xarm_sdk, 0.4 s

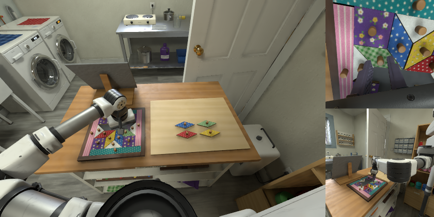R 663 52 863, 8 3 -100, -18 98 2, 26. Base. Camera 246 -22 1435, 65 -19 -74, -28 -96 0
arm.set_servo_cartesian([663.2, 52.3, 862.6, 179.1, 4.9, -169.5])
arm.set_gripper_position(204)
base.move(0.0, 0.0, 0.0)

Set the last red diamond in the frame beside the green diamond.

arm.set_servo_cartesian([647.3, 3.9, 884.0, 179.3, 4.1, -170.8])
